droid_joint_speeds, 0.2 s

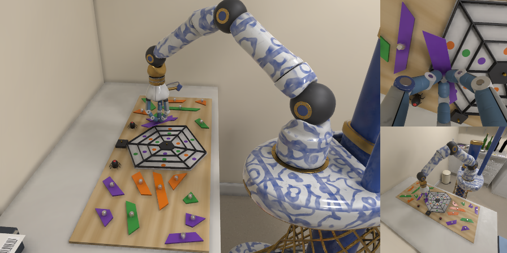R joints 56 52 12 77 -12 52 -116, 428 -423 70, 0 0 -100, 27 96 0, 7, tips 0 -12 147, 10 6 146, -10 6 146. Torso joints 532. Base. Camera 521 655 675, -17 -84 -51, -98 19 2

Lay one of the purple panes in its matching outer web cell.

[-0.31, 0.18, 0.20, -0.25, -0.24, 0.13, -0.45, 1.00, 0.000, 0.000, 0.000, 0.000, 0.000, 0.000, 0.000, 0.000, 0.000, 0.000, 0.000, 0.000, 0.00]
